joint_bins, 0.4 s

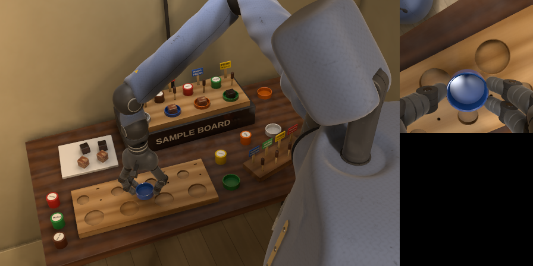R joints 97 61 -127 111 -60 -8 133, 625 -453 79, 0 -1 -100, 100 6 0, 52, tips 0 -38 177, 15 36 178, -15 37 178. Torso joints 886. Base. Camera 110 559 1298, 23 -71 -66, -96 -27 -4

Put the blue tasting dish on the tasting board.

119 108 136 117 128 131 140 62 128 128 128 128 128 128 128 128 128 128 128 128 128
